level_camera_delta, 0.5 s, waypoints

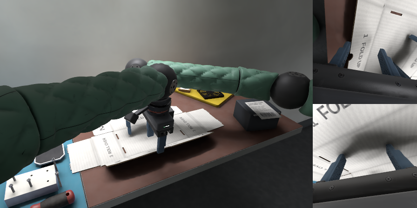R -47 480 645, 10 90 -42, 97 0 22, 90. L -4 433 523, -5 99 11, -42 -12 90, 62. Base. Camera 1317, 0 50 86, 100 0 0

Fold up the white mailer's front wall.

R501508497499500500501 L486479531519500509476 B500500500
